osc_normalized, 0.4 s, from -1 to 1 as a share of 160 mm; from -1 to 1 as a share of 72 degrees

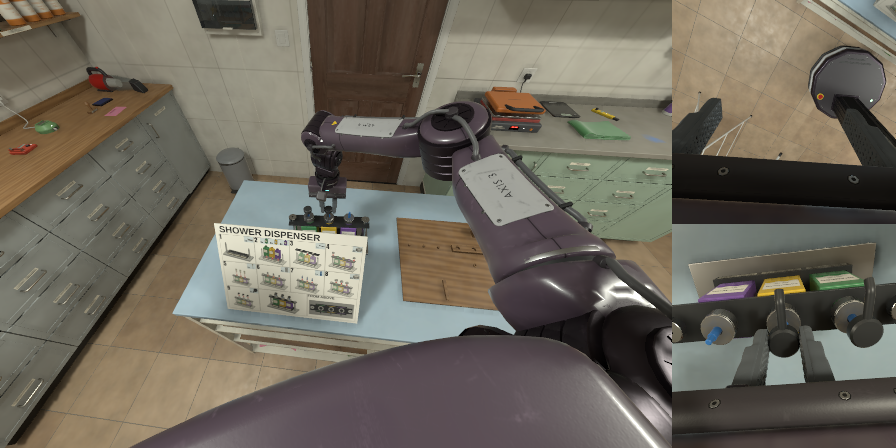R 611 -147 191, 0 0 -100, 35 93 0, 27. L 326 484 458, 0 0 -100, 0 -100 0, 110. Base. Head -17 52. Camera 128 -21 749, 59 -19 -79, -30 -95 0

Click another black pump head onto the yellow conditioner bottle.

[0.002, -0.004, -0.021, -0.001, 0.000, -0.004, 0.32, 0.000, 0.000, 0.000, 0.000, 0.000, 0.000, -1.00, 0.000, 0.000, 0.000, 0.000, 0.000]
